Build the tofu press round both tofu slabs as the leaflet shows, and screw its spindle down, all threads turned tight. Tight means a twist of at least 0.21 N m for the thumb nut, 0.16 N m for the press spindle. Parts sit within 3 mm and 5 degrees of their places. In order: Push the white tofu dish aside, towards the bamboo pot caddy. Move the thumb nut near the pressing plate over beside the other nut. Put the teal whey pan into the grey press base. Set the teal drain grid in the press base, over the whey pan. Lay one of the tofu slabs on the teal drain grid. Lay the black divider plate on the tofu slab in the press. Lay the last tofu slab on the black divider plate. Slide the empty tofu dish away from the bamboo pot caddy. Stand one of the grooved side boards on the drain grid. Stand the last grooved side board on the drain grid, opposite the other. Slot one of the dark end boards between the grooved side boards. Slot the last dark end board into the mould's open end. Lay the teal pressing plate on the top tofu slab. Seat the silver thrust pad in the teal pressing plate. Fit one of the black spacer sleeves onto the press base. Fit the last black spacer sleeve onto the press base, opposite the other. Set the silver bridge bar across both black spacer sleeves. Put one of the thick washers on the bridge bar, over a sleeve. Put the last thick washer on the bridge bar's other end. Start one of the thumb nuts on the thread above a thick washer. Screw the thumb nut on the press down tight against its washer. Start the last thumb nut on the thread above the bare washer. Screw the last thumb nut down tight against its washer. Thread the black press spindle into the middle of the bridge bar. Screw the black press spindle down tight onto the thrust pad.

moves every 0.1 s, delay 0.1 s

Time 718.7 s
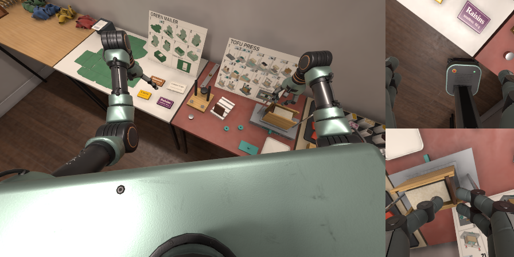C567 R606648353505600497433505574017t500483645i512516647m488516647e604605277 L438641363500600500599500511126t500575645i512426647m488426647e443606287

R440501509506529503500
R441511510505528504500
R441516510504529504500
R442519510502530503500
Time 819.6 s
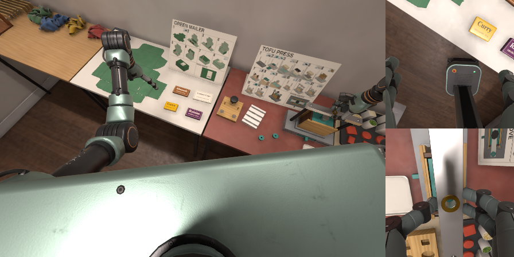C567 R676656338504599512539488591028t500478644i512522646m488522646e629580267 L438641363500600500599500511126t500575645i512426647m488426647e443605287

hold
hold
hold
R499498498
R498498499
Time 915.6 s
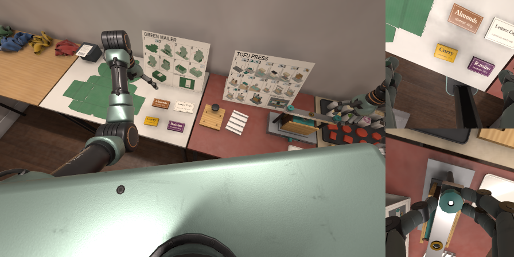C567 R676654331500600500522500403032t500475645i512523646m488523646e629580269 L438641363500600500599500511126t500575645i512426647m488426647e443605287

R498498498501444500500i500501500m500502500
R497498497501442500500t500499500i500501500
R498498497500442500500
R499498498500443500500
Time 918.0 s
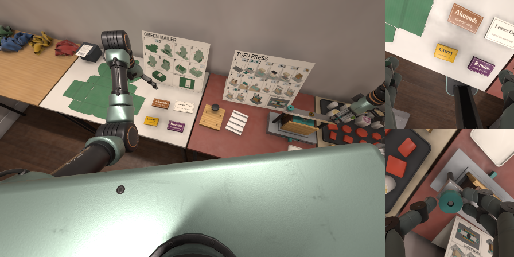C567 R677654331500600500418500442034t500474645i512524646m488525647e629580269 L438641363500600500599500511126t500575645i512426647m488426647e443605287

R499498498500479500500
hold
hold
R498498499501502500500t500502500i500498500m500498500
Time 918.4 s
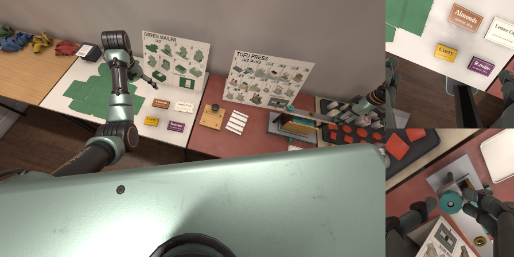C567 R677654331500600500430500428034t500474645i512524646m488525647e629579269 L438641363500600500599500511126t500575645i512426647m488426647e443605287

R498498499501504500500t500504500i500496500m500495500
R499498498500510500500t500504500
R499498498500517500500t500504500i500496500m500495500
R499498498500527500500t500504500i500496500m500500499
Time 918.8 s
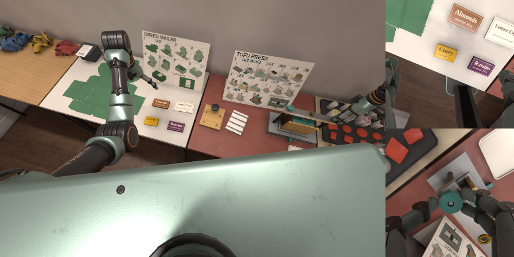C567 R677654331500600500420500440026t500478645i512521646m488521647e629579269 L438641363500600500599500511126t500575645i512426647m488426647e443605287

R499498498500538500500t500504500i500499500m500501500
R498499498500547500500t500501500m500498500
R498499498500554500500t500505498i500496499m500494499
R498499498500556500500t500508497i500492498m500491498
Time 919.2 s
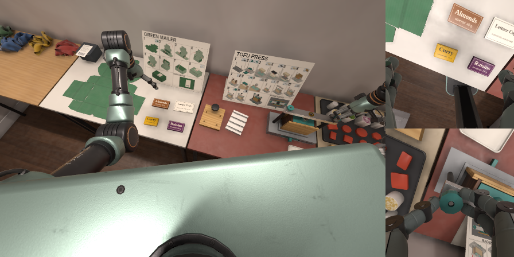C567 R677654331500600500400500502025t500479645i512520646m488521647e629579269 L438641364500600500599500511126t500575645i512426647m488426647e443605287

R498498498500559500500t500510496i500492497m500491497
R499498498500557500500t500510496i500491497
R499498498500557499500t500509497i500493498m500493498
R498498498500557499500t500510497i500492498m500492498
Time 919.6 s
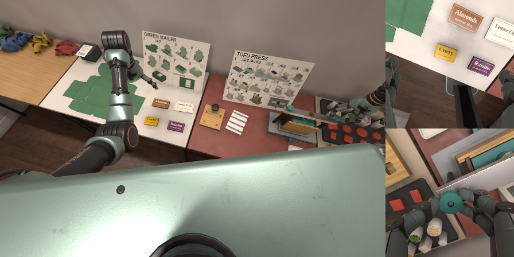C567 R676654331500600500436500577022t500480645i512519646m488519646e629579268 L438641364500600500599500511126t500575645i512426647m488426647e443605287

R499498498500559500500
R499498498500557500500
R498498498500557500500
R499498498500559500500t500509497i500494498m500494498
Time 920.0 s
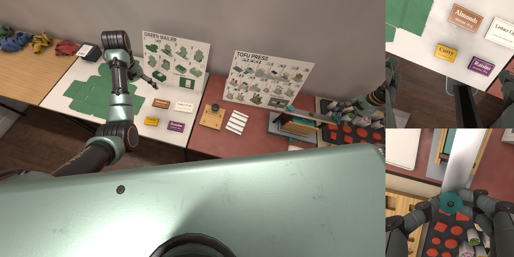C567 R676654331500600500518500598022t500480645i512519646m488519647e630579268 L438641363500600500599500511126t500575645i512426647m488426647e444605287

R499498498500557500500t500510497i500493498m500493498
R498498498500557499500i500492498m500492498
R498499498500557499500t500509497i500494498m500493498
R499499498500557500500t500510497i500493498
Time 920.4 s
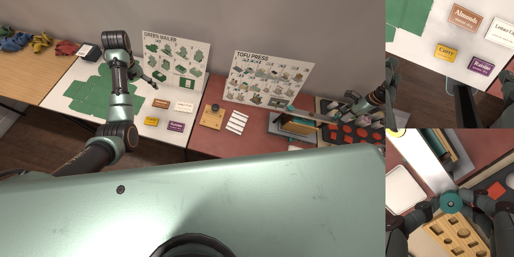C567 R676654331501600500586500551022t500480645i512519646m488519647e630579267 L438641363500600500599500511126t500575645i512426647m488426647e444605287

R499499498500559500500t500507497i500495498m500495498
R499499498500558500500t500508497i500494498m500494498
R499499498500558500500t500509497i500493498m500493498
R499498498500558500500t500511497i500492498m500492498
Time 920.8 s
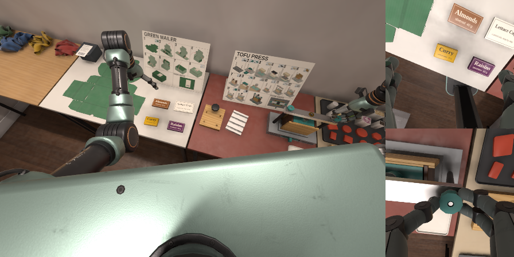C567 R676654331500600500594500466023t500480645i512519646m488519646e629579268 L438641363500600500599500511126t500575645i512426647m488426647e444605287

R499498498500557500500
R499499498500557500500t500511496
R499499498500557499500
R499498498500558499500t500510496i500494498m500494498
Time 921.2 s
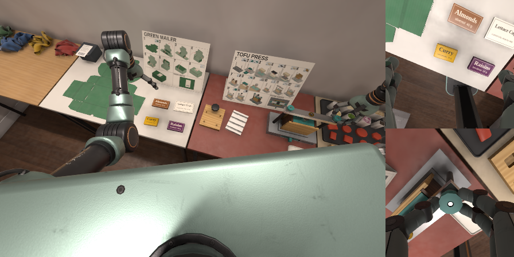C567 R676654331500600500536500407022t500480645i512519646m488519647e629580269 L438641363500600500599500511126t500575645i512426647m488426647e444605287

R499498498500555500500i500493497m500493497
R499499498501546500500
R498498498500533500500t500509497i500494498m500494498
R498498498500518500500t500507498i500495499m500495499
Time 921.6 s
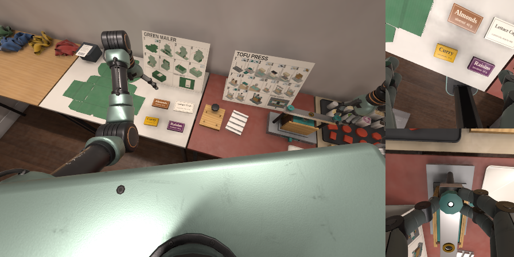C567 R676654331500600500470500405022t500480645i512519646m488519646e629580269 L438641363500600500599500511126t500575645i512426647m488426647e443605287

R498498499500506500500
R498498498
hold
Rt500505498i500496499m500496499
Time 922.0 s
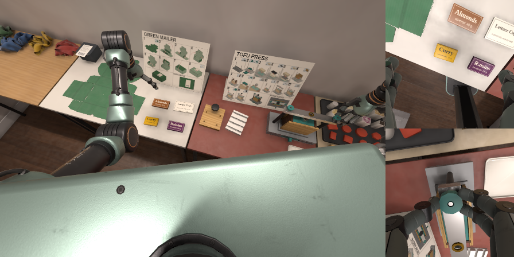C567 R676654331500600500465500406023t500480645i512519646m488519647e629580269 L438641363500600500599500511126t500575645i512426647m488426647e443605287

R498499498500499500500t500502500i500499500m500499500
R498499498500497500500t500499500i500501500m500501500
R498499499500493500500t500498500i500503500m500503500
R498499499500487500500t500497500i500504500m500504500
R498499499501475500500t500497500i500504500m500504500
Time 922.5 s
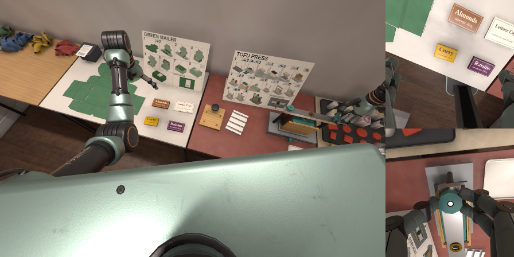C567 R676655331500600500472500404027t500478645i512521646m488521647e629580269 L438641363500600500599500511126t500575645i512426647m488426647e443605287

R498498498501462500500i500503500m500503500
R499498498500452499500t500498500m500502500
R499498498500447499500
R498498498500443500500i500501500
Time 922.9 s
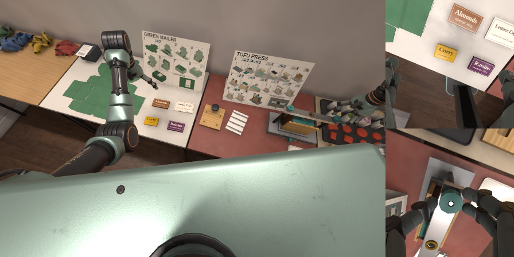C567 R676655331500600500532500405033t500475646i512524647m488524647e629580269 L438641363500600500599500511126t500575645i512426647m488426647e443605287

R498498497500443500500
R498498497500443500500
R498498498500442500500
R498498498500442500500
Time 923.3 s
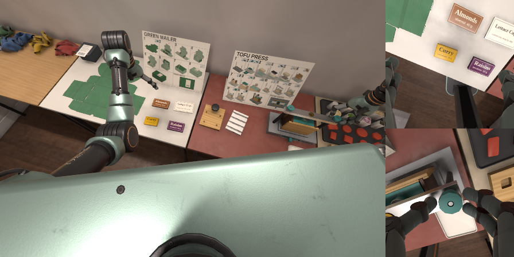C567 R676655331501600500593499462034t500474646i512525647m488525647e629580268 L438641363500600500599500511126t500575645i512426647m488426647e443605287

R498498498500442500500
R499498497500442500500
R499498497500442500500
R499498497500442500500
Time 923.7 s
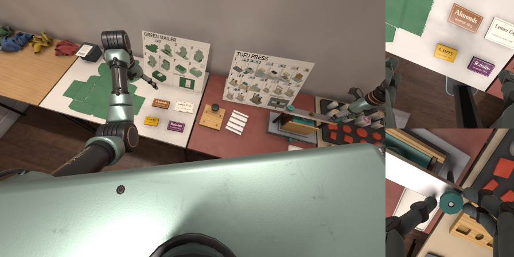C567 R676655331501600500589500546034t500474646i512525647m488525647e629579267 L438641363500600500599500511126t500575645i512426647m488426647e443605287

R500498498500441500500
R500498498500443500500
R499499498500443500500
R499499498500443500500
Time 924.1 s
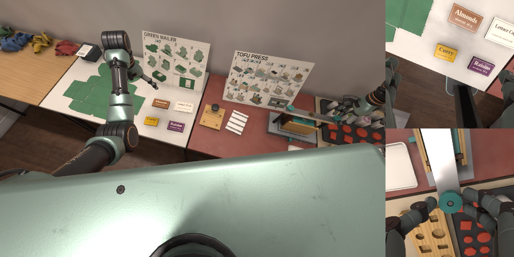C567 R676655331500600500522500598034t500474646i512525647m488525647e629579267 L438641363500600500599500511126t500575645i512426647m488426647e443605287

R499498498500442500500
R499498498500443500500
R499498498500444500500
R499498499500444500500
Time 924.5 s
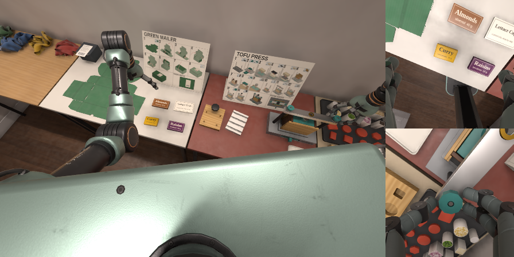C567 R676655331500600500440500580034t500474646i512525647m488525647e629579268 L438641363500600500599500511126t500575645i512426647m488426647e443605287

R499498499500443500500
R499498499500441500500
R499499499500442500500
R498499499500442500500
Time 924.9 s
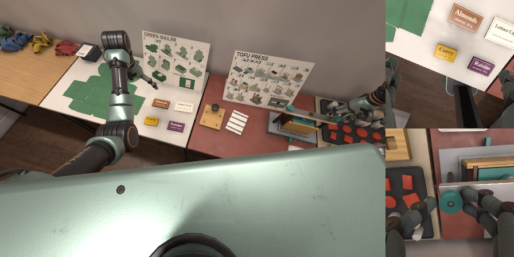C567 R677654331500600500400500507034t500474646i512525647m488525647e629580269 L438641363500600500599500511126t500575645i512426647m488426647e443605287

R498498499500443500500
R498498499501454500500
R498498499501465500500
R499498498500481499500
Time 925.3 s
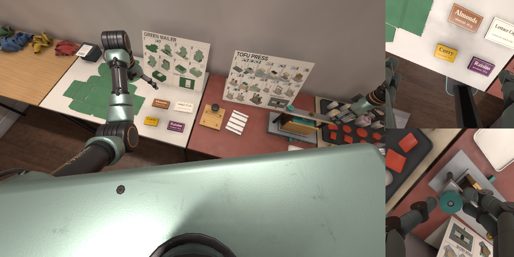C567 R676655331500600500422500437034t500474646i512525647m488525647e629580269 L438641363500600500599500511126t500575645i512426647m488426647e443605287

R499498498500493499500
hold
hold
R499498498500502500500t500505500i500495500m500495500
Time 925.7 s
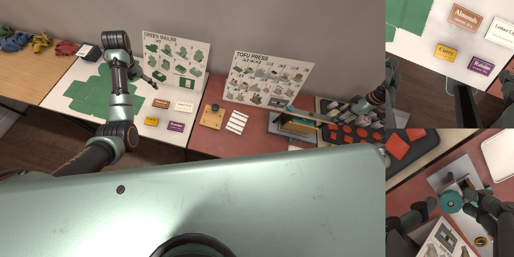C567 R677655331501600500430500428034t500474646i512525647m488525647e629580269 L438641363500600500599500511126t500575645i512426647m488426647e443605287

R499498498500504500500
R498498498500510500500t500505500i500495500m500495500
R498498498500517500500t500505500i500495500m500494500
R499498498500528500500t500500499i500495500m500499500
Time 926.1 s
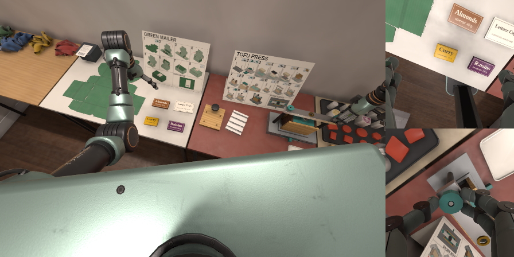C567 R677654331500600500423500437026t500478646i512520647m488521647e629580269 L438641363500600500599500511126t500575645i512426647m488426647e443605287

R499499498500538500500t500502499i500499500m500498499
R499499498501547500500t500507498i500497499m500494498
R499498498501554500500t500511497i500495498m500491497
R499498498500557500500t500508497i500496498m500493497
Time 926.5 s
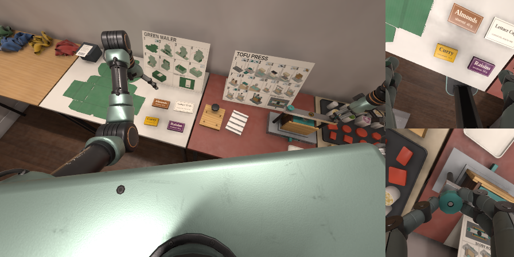C567 R677654331500600500400500492023t500479645i512519647m488521647e629579269 L438641364500600500599500511126t500575645i512426647m488426647e444605287

R498498498500558500500t500508497i500495498m500492497
R498498498500558500500t500508497i500494498m500491497
R498498498500558500500t500510497i500493498
R498498498500557500500
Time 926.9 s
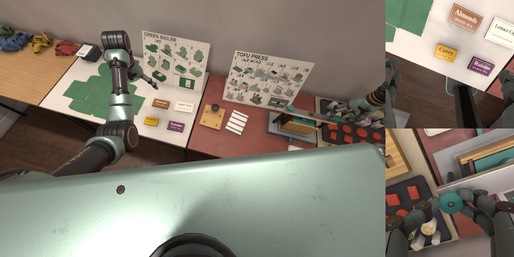C567 R676655331500600500429500570023t500480645i512519646m488520646e629579268 L438641364500600500599500511126t500575645i512426647m488426647e443605287

R498498498500558500500
R499498498500558500500
R499498498500558500500
R498498498500558499500
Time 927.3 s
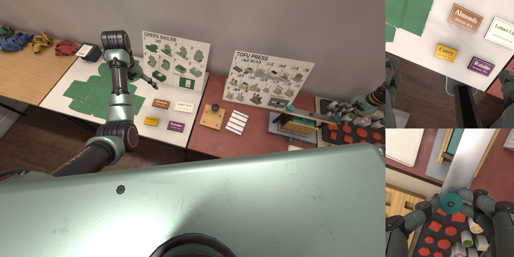C567 R676655331500600500508500600022t500480645i512518646m488520646e629579268 L438641363500600500599500511126t500575645i512426647m488426647e444605287

R498498498500557499500
R499498498500557500500
R499498498500557500500
R499498499500558500500
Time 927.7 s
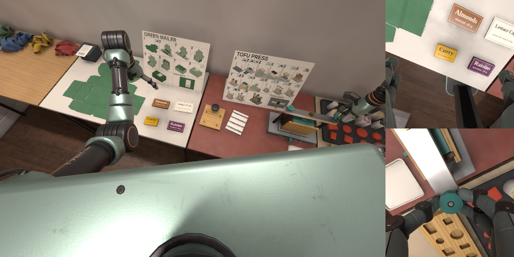C567 R676655331500600500580500560022t500480645i512518646m488520646e629579268 L438641363500600500599500511126t500575645i512426647m488426647e443605287

R499498499500558500500
R499498498500558500500
R499498498500558499500
R499498498500558499500
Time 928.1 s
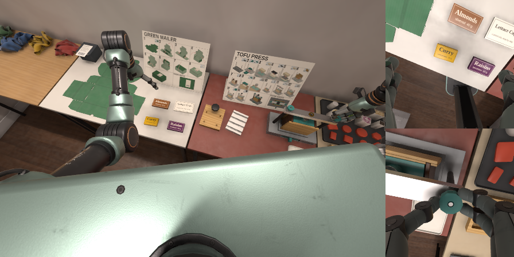C567 R676655331500600500597500477022t500480645i512518646m488520646e629580268 L438641363500600500599500511126t500575645i512426647m488426647e443605287

R499498498500557500500
R499498498500556500500
R499498498500557499500
R499498498500558499500
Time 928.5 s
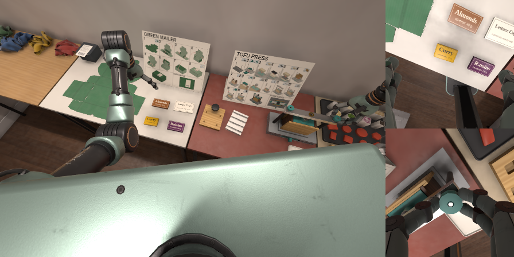C567 R676655331500600500547500412022t500480645i512518646m488520646e629580269 L438641363500600500599500511126t500575645i512426647m488426647e443605287

R499498498500556500500
R499498498500545500500
R498498498500533500500
R498498498500518500500
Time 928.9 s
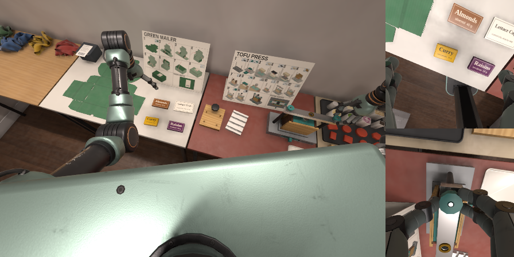C567 R677655331500600500475500403022t500480645i512518646m488520646e629580269 L438641363500600500599500511126t500575645i512426647m488426647e443605287

hold
hold
hold
hold
hold
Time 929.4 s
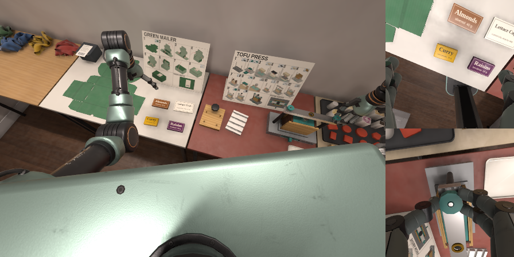C567 R676655331500600500465500406022t500480645i512518646m488520646e628580269 L438641363500600500599500511126t500575645i512426647m488426647e443605287

R497498498
hold
hold
R497498498500499500500t500505498i500497499m500496499
R497498498500497500500t500499500i500499500m500499500
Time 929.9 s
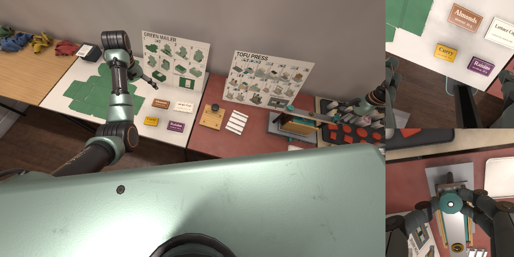C567 R676655331500600500466500406022t500480645i512518646m488520646e628580269 L438641363500600500599500511126t500575645i512426647m488426647e443605287

R497498498500493500500t500498500i500502500m500502500
R497498498501487500500t500498500i500503500m500503500
R497498498501475500500t500497500i500504500m500504500
R498498498500463500500t500497500i500504500m500504500
